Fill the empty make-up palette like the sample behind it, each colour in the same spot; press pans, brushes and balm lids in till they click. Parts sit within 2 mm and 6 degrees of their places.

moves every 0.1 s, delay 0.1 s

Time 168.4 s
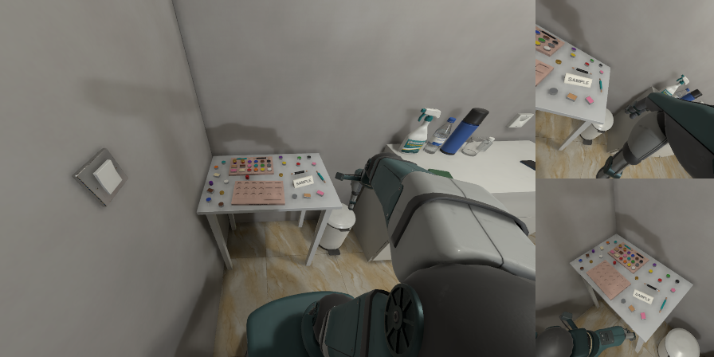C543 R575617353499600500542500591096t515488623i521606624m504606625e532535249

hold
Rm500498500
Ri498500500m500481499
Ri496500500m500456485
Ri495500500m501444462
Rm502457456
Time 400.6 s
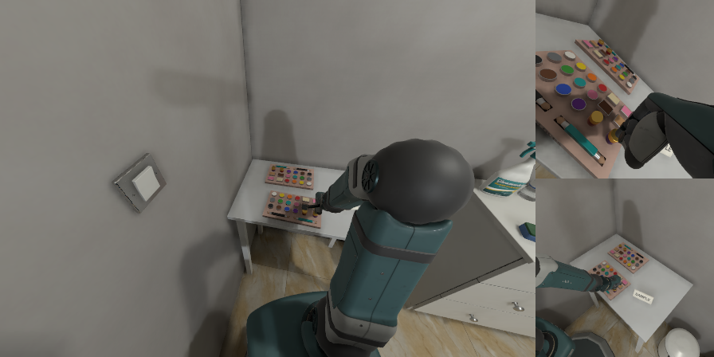C543 R555660368500600500519500598000t521544580i518547624m507543575e543537287

R500519496i499505502
Ri499506502
hold
hold
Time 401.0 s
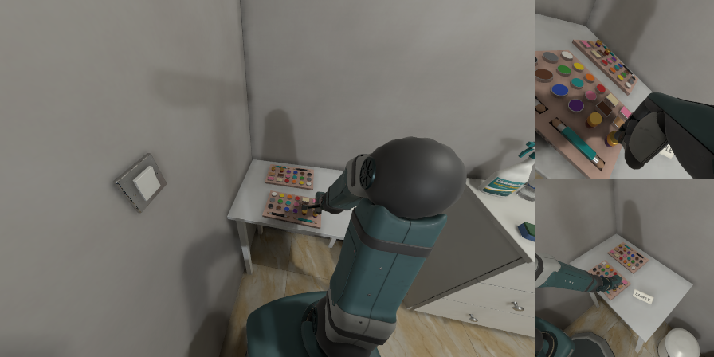C543 R555661370500600502520498598000t521544580i518542622m507543575e543538290

R500510495i498507502
R500496495i498508503
R503490508i498507502
R509491528i499506502
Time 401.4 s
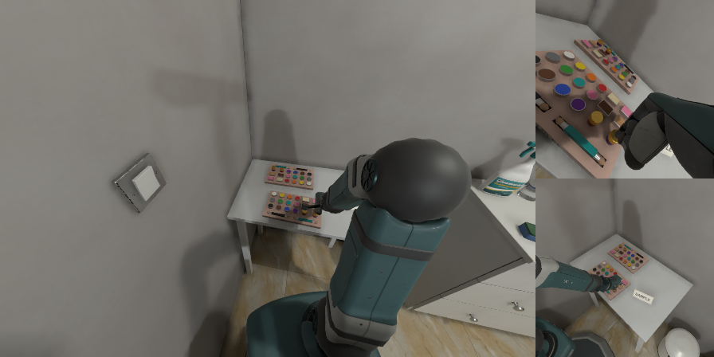C543 R554660367500600500519500598000t521544580i517546624m507543575e543537287

R509503529i500501500
R504517515
R501523503i500498499
R500525500i500498500
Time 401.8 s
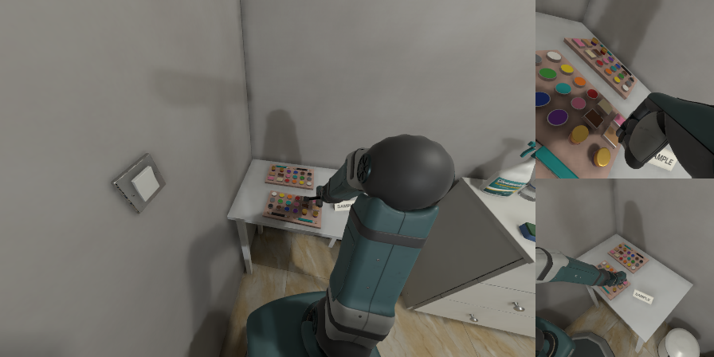C543 R557661376500600499519500598000t521544580i517549625m507543575e544539294

R500522498
Ri499503501
Ri499508503
R498520495i498509503
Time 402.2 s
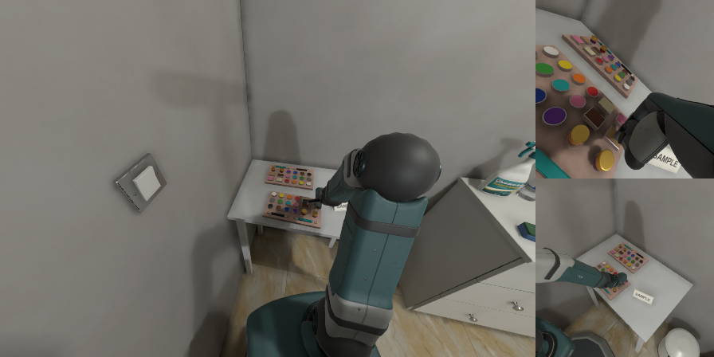C543 R557664379500600502520498598000t521543580i518541622m507543575e545541299

Ri498510503
R498511495
R498496496i498511504
R485491502498496500500i498511503
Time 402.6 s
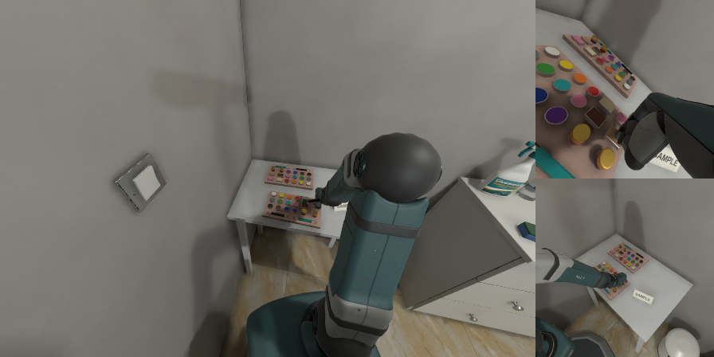C543 R557664378500600501520499598000t521543581i518544623m507543575e545541298

R464491509500491500500i499506502
R464499509500491500500i500499500
R481507505500495500500
R495514502i500497499
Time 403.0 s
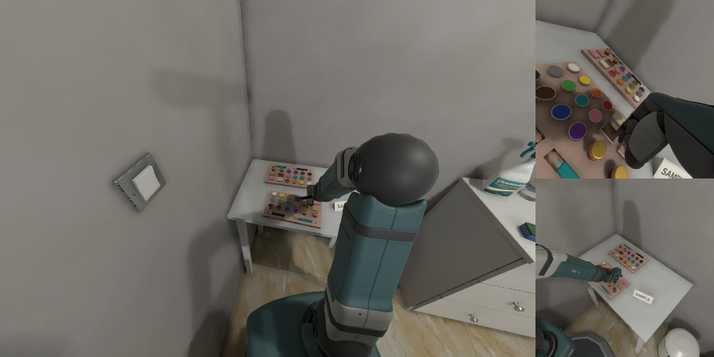C543 R547661380500600500510500599000t521544580i517551625m507543575e542540296

R499520500
R499522498
Ri500502501
R498521494i499504502
